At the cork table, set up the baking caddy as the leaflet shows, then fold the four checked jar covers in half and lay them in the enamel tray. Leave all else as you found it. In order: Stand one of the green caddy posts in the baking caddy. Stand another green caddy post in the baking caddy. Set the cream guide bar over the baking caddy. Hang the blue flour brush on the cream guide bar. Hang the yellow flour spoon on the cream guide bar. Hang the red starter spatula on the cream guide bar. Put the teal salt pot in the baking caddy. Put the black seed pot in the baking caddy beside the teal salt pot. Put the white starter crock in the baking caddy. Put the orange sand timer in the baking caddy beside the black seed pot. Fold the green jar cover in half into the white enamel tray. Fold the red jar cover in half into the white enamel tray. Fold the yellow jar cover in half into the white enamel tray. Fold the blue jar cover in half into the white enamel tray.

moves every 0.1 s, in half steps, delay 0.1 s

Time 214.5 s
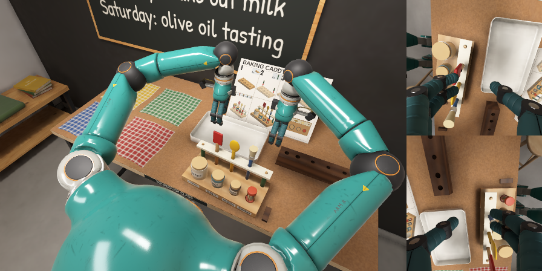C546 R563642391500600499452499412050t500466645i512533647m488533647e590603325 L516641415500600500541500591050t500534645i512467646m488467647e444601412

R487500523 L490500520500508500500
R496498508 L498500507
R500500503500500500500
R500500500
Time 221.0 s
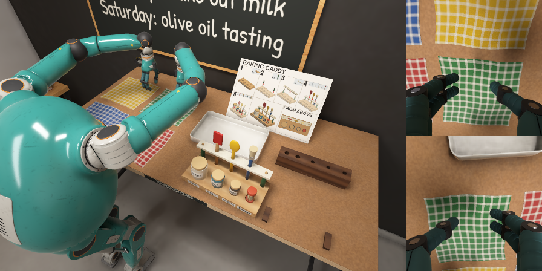C546 R479681496499600499453499412050t500466645i512533647m488533647e491624423 L434681520499600499547501588050t500534645i512467646m488467647e363623496

R508564514 L509564515
R503558508 L506558508
R502552506 L502554503
R500548503 L502548503
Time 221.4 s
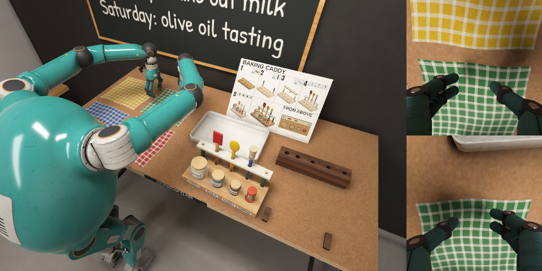C546 R480694498500600499453499412050t500466645i512533647m488533647e488632425 L435695522499600499547501588050t500534645i512467646m488467647e366630495

R501536502 L501536504
R500526500 L501524502
R500518500 L500518500
R500514500 L499516498
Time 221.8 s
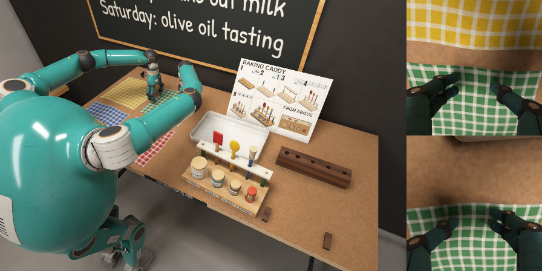C546 R480701499500600499453499412050t500466645i512533647m488533647e488635425 L435701523499600499547501588050t500534645i512467646m488467647e367633495

R500510500 L500510500
R500506500e501496502 L500506500
hold
hold
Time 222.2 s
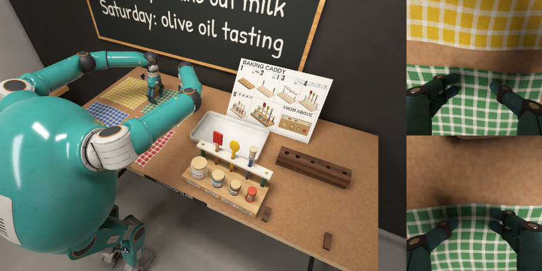C546 R480702499500600499453499412050t500466645i512533647m488533647e487635426 L435703522499600499547501588050t500534645i512467646m488467647e367634495

hold
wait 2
L501502502
L501504502
L500506500
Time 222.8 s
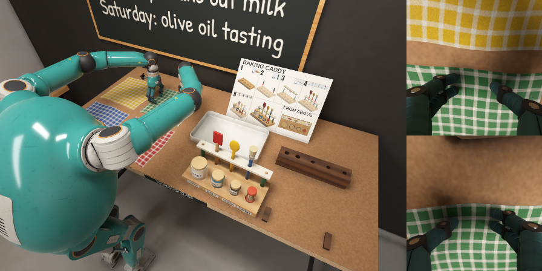C546 R480702499500600499453499412050t500466645i512533647m488533647e487635426 L435703522499600499547501588050t500534645i512467646m488467647e367634495

hold
L500504500
hold
Rt500500501
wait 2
Rt500504500i500497500m500497500 Lt500497500i500502500m500503500
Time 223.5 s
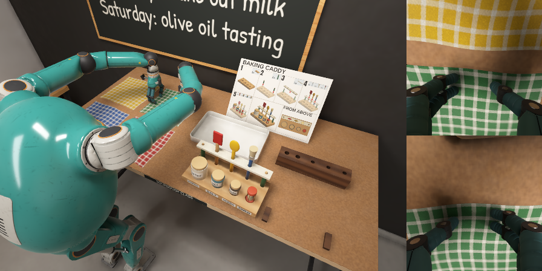C546 R480701499500600499453499412050t500466646i512533647m488533647e488635426 L435703522499600500547501588050t500534645i512467646m488467647e367634495

Rt500511498i500492499m500492499 Lt500490498i500508499m500508499
Rt500517495i500487497m500487497 Lt500483496i500513497m500513497
Ri500486498 Lt500482495i500514497m500513497
Rt500507498i500489498m500493499 Lt500491498i500510498
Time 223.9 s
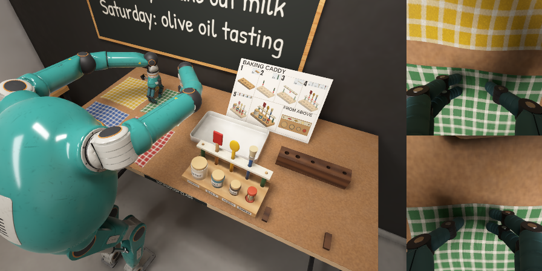C546 R480702498500600499453499412027t500480642i512527645m488522644e488635426 L435703522499600499547501588025t500520642i512478644m488478644e367635495

Rt500501501i500493500m500498501 Lt500510503i500494502m500494502
Rt500497502i500497500m500501501
Rt500492503i500502502m500505502 Li500492502
Rt500490502i500504501m500507501 Li500495501m500495501
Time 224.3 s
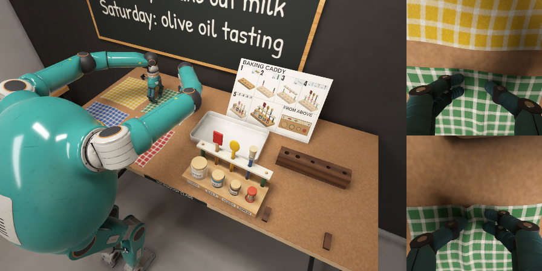C546 R480702499500600499453499412026t500480643i512524645m488521645e488635426 L435703522499600499547501588036t500528645i512474646m488475646e367635495

Rt500491502i500504501 L500504500t500502501i500496501m500496501
Rt500491502i500505501m500506501 Lt500502501m500496501
Rt500497502i500502501m500501501 Lt500499501i500500501m500500501
Rt500502500i500498500m500497500 Lt500495499i500504500m500504500
Rt500507499i500494499m500493499 Lt500488497i500509498m500510498
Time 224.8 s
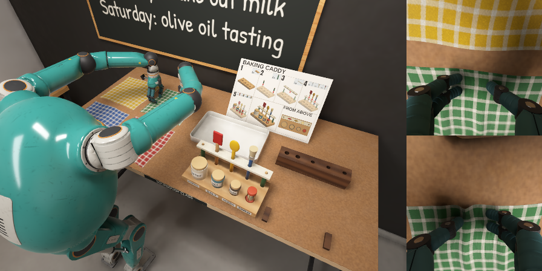C546 R480702499500600499453499412035t500474645i512526646m488527646e488635426 L435703522499600499547501588037t500528645i512473646m488473646e367635495

Rt500509497i500492498m500492498 Lt500484495i500512497m500513497
Rt500507499i500494499m500494499 Lt500504501i500499500m500499500
Rt500505499i500495499m500496499 Lt500505503i500497502m500497502
Rt500503500i500495500m500497500 Lt500508503
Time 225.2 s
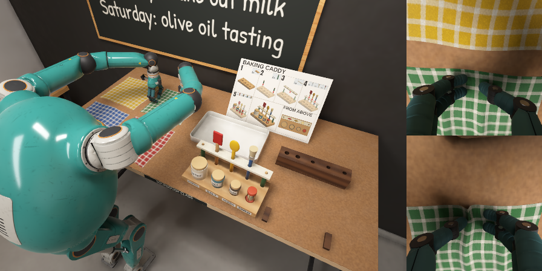C546 R480702499500600499453499412022t500482643i512522645m488520645e488635426 L435703522499600499547501588021t500519643i512480645m488480645e367635495

Rt500501500i500496500 Lt500505502i500497502m500496502
Rt500502500 Lt500502501i500500501m500500501
Rt500506499i500493499m500496500 Lt500496499i500503499m500503499
Rt500505499i500494499 Lt500491497i500507498m500507498
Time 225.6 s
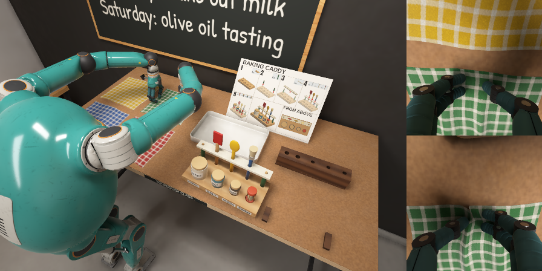C546 R480702499500600499453499412018t500483643i512520645m488517645e488635426 L435703522499600499547501588025t500521645i512479646m488479646e367635495

Lt500488496i500509497m500509497
Rt500503500i500495500m500498500 Lt500488496i500510497m500509497
Rm500498500 Lt500486495i500513496m500511496
Rt500504499i500493499m500497499 Lt500487494i500512496m500511496
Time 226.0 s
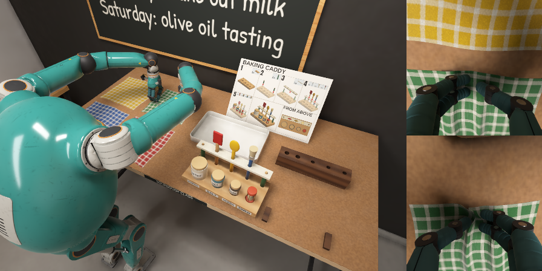C546 R480702499500600499453499412011t500487643i512517646m488514645e488635426 L435704522499600499547501588001t500507640i512489643m488489643e367635495

Rt500510496i500488496m500492497 Lt500490496m500509497
Rt500513494i500486495m500489496 Lt500491497i500508498m500509498
Rt500518491i500482493m500484494 Lt500509507i500495505m500495505
Rt500517491i500484494m500485494 Lt500509507m500495505
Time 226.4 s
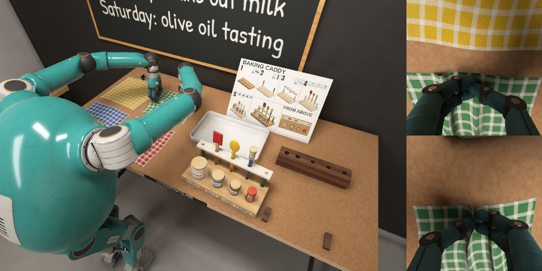C546 R480702499500600499453499412000t500494641i512509644m488508643e488635426 L435704522499600499547501588000t500502640i512494643m488494643e367635495

Rt500518490i500484493 Lt500506506i500498504m500498504
Ri500484493m500485493 Lt500501503i500501502m500501502
Rt500519490m500484493 Lt500498501i500503501m500503501
Lt500497500i500504500m500504500
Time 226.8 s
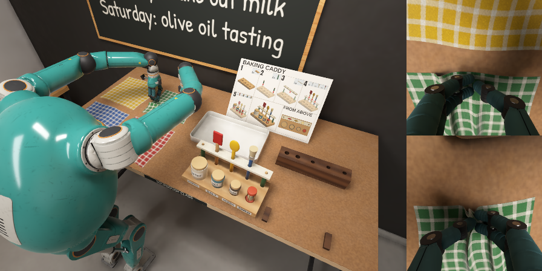C546 R480702499500600499453499412000t500494641i512509644m488508644e488635426 L435703522499600500547501588000t500507645i512493647m488493647e367634495

Rt500519489i500483492 Lt500496500i500505500m500505500
Ri500482492m500483492 Lt500496500i500505500m500505500
Lt500496501i500506500m500506500
Rt500519489 Lt500492496i500508496m500508496
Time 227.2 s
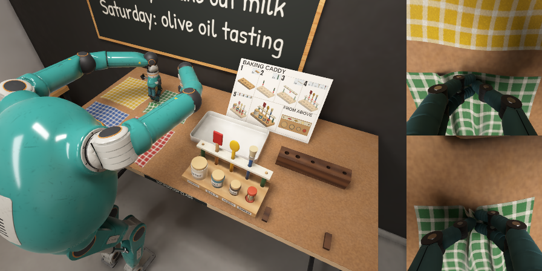C546 R480702498500600499453499412000t500494642i512509645m488508644e488635426 L435703522499600499547501588000t500504646i512495648m488495648e367634495

Lt500481489i500517492m500517492
Rt500520488 Lt500472481i500524486m500524486
Lt500473482i500524487m500524487
hold
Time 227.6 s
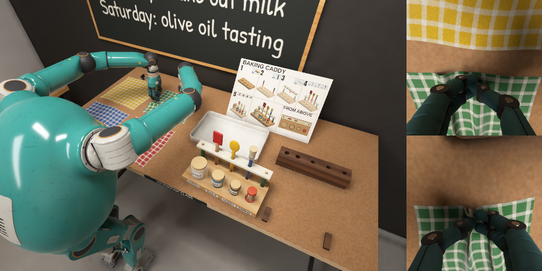C546 R480702499500600499453499412000t500494642i512509645m488508644e488635426 L435703522499600499547501588000t500499644i512499646m488499646e367635495

Li500521488m500521488
Lt500478484
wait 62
Li500518489
Lt500489491i500508494m500509494
Lt500514500i500486500m500486500
Lt500530503i500474502m500474502
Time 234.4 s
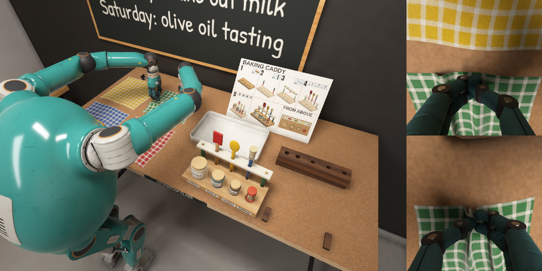C546 R480702499500600499453499412000t500494642i512509645m488508644e488635426 L435703522499600499547501588000t500500642i512499644m488500645e367635495

Lt500535503i500469502m500468502
Li500473502m500472502
Lt500520501i500479500m500478500
Lt500514501i500485500m500484500
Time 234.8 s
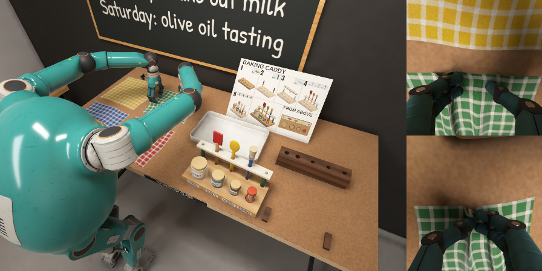C546 R480702499500600499453499412000t500494642i512509645m488508644e488635426 L435703522500600499547501588044t500531645i512470646m488470646e367635495

Lt500511501i500488500m500488500
Lt500506500i500494500m500494500
Lt500495500i500505500m500505500
Lt500485498i500515499m500515499
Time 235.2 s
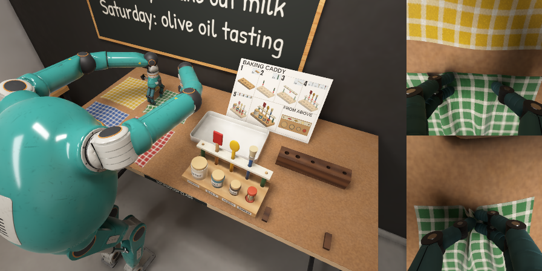C546 R480702499500600499453499412000t500494642i512509645m488508644e488635426 L435703522499600499547501588058t500536645i512461646m488461646e367635495

Lt500474493i500523496m500523496
Lt500474491i500523495m500523495
Lt500484495i500516497m500516497
Lt500516506i500491504m500492504
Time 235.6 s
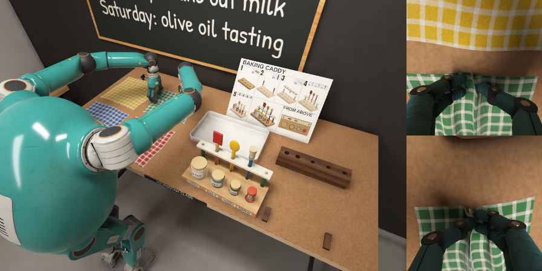C546 R480702499500600499453499412000t500494642i512509645m488508644e488635426 L435704522499600499547501588011t500511638i512483642m488482642e367635495

Lt500525508i500482505m500483505
hold
Lt500514502i500487501m500487501
Lt500510501i500491501m500490501
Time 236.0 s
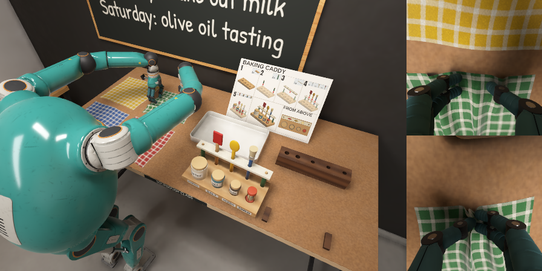C546 R480702499500600499453499412000t500494642i512509645m488508644e488635426 L435703522499600500547501588042t500530645i512470646m488470646e367634495

Lt500509501i500492500m500492500
Lt500508501m500494500
Lt500507501i500495500
Lt500502500i500499500m500499500
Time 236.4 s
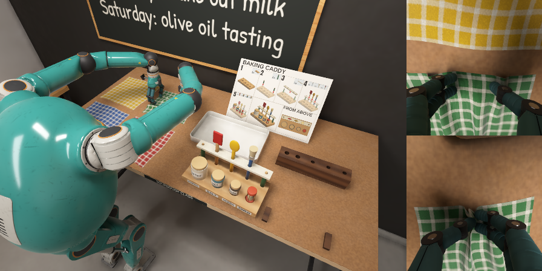C546 R480702499500600499453499412000t500494642i512509645m488508644e488635426 L435703522499600499547501588052t500533645i512464646m488464646e367634495

Ri500482491 L500502503t500493499i500507499m500507499
L500500503t500483496i500515498m500515498
L500496503t500475493i500521496m500521496
L500490500t500505501i500499501m500500501
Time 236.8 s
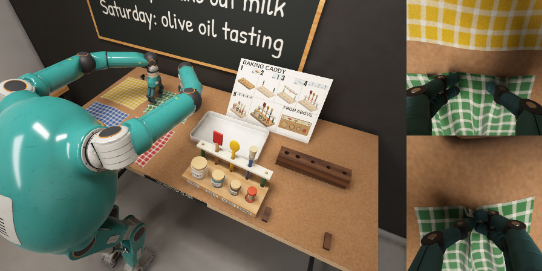C546 R480702499500600499453499412000t500494642i512509645m488508644e488635426 L435703523499600499547501588026t500519642i512476645m488475645e367634495

L500490497t500514504
L498496494
L499500496
hold
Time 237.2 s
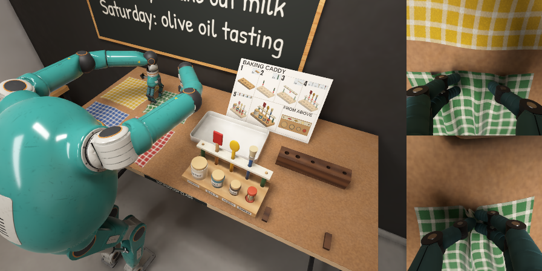C546 R480702499500600499453499412000t500494642i512509645m488508644e488635426 L435701522499600499547501588045t500532646i512469647m488470646e366633495

R500500500 L500500500
hold
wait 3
Lt500499500i500501500m500501500
Lt500495500i500505500m500505500
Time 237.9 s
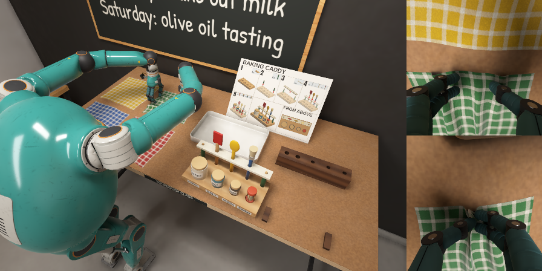C546 R480702499500600499453499412000t500494642i512509645m488508644e488635425 L435701522499600499547501588046t500532646i512469647m488469647e366633495

hold
Lt500495500i500505500
Lt500493498i500505499m500505499
Lt500499500i500501500m500501500
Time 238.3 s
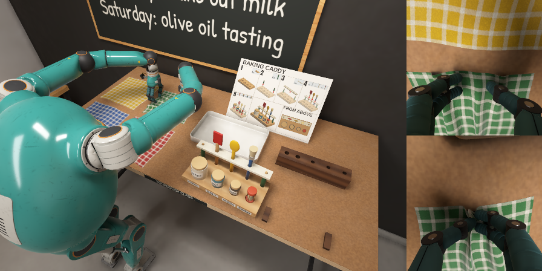C546 R480702499500600499453499412000t500494642i512509645m488508644e488635425 L435701522499600499547501588035t500526645i512474646m488474646e366633495

Lt500499500
Lt500497501i500504501m500504501
hold
Lt500499500i500501500m500501500
Lt500493498i500505498m500505498
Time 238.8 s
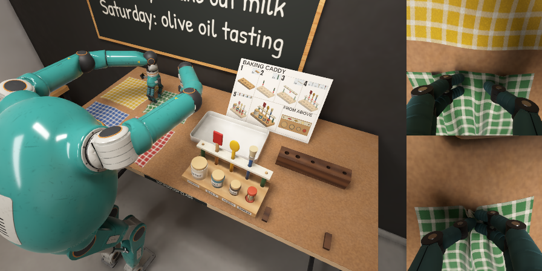C546 R480702499500600499453499412000t500494642i512509645m488508644e488635425 L435701522499600499547501588027t500522646i512478647m488478647e366633495

Lt500495500i500505500m500505500
hold
Lt500498501i500503501m500503501
Lt500494498i500505499m500504499
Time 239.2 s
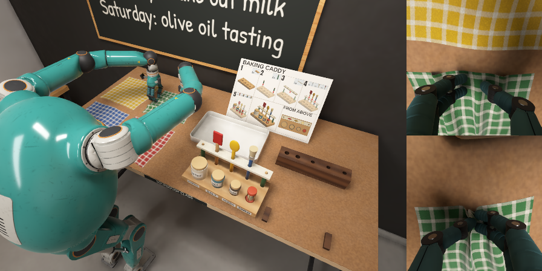C546 R480702499500600499453499412000t500494642i512509645m488508644e488635425 L435701522499600499547501588018t500518645i512482647m488482647e366633495

Lt500486494i500511496m500511496
Lt500499500i500501500m500501500
Lt500499502i500503501m500503501
Li500501502m500501502
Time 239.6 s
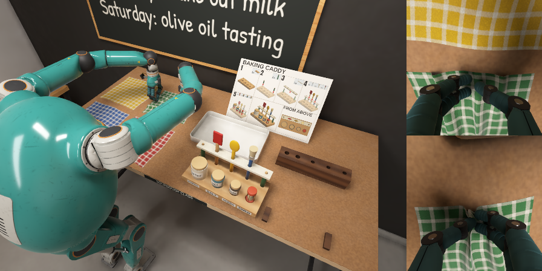C546 R480702499500600499453499412000t500494642i512509645m488508644e488635425 L435701522499600499547501588005t500510643i512488645m488488645e366633495

Lt500498502i500504501m500504501
Lt500496500i500505500m500505500
Lt500495500i500506500m500505500
Lt500499499i500501499m500501499
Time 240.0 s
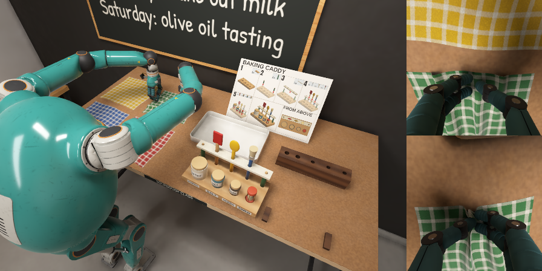C546 R480702499500600499453499412000t500494642i512509645m488508644e488635425 L435701522499600499547501588000t500509646i512492647m488491647e366633495

Lt500492496i500506497m500507497
Lt500482491i500513494m500514494
Lt500475485i500520490m500520490
Lt500479487i500517491m500517491
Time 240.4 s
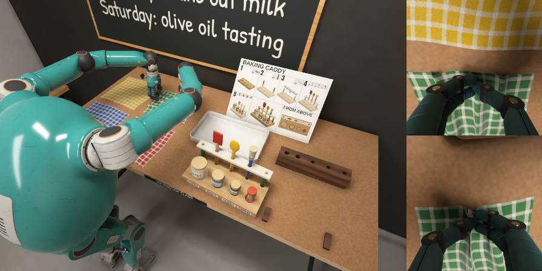C546 R480702499500600499453499412000t500494642i512509645m488508644e488635425 L435701522499600499547501588000t500502643i512497645m488497645e366633495

Lt500486492i500512494m500512494
Lt500492494i500506496m500506496
Lt500509500i500491500m500491500
Lt500522502i500481502m500475502
Lt500527503i500475502
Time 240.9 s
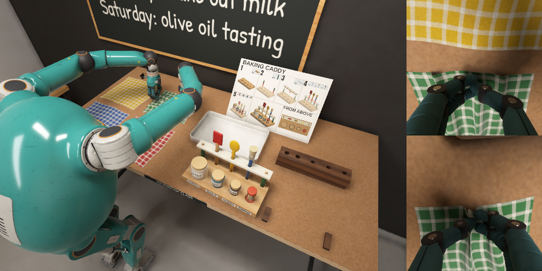C546 R480702499500600499453499412000t500494642i512509645m488508644e488635425 L435701522499600499547501588000t500505642i512494644m488494644e366633495

Lt500525503i500477502m500478502
hold
Lt500507500
Lt500502500
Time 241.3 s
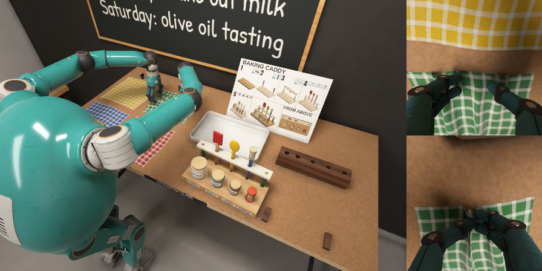C546 R480702499500600499453499412000t500494642i512509645m488508644e488635425 L435701522499600499547501588046t500532646i512470647m488470647e366633495

Li500499500
L500500497
hold
L500500497
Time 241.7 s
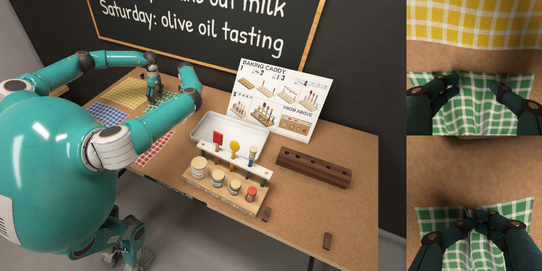C546 R480702499500600499453499412000t500494642i512509645m488508644e488635425 L435701521499600499547501588048t500533645i512468647m488468647e366633495

L500500497
L500500497
L499500498
L498500497
